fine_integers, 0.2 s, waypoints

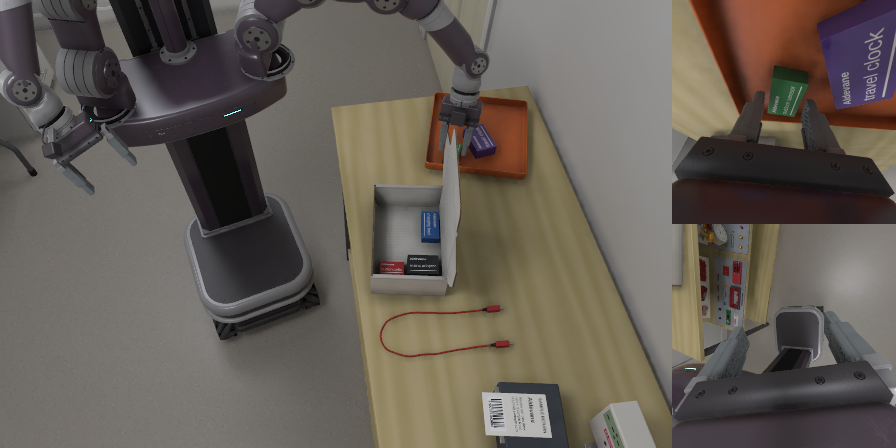R 270 -209 257, 28 32 -91, 12 -95 -29, 94. L 323 570 40, 28 -22 -93, 64 76 1, 47. Base. Camera 1128 -5 1115, -54 17 -83, 36 93 -5
27038,-20937,25705,-27933,-1028,-4260,9400,32336,56964,4039,9595,26234,-1677,4689,0,0,0

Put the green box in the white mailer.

26996,-20909,25709,-27923,-1027,-4264,9400,32315,56948,2645,9589,26229,-1716,4689,0,-2,-2
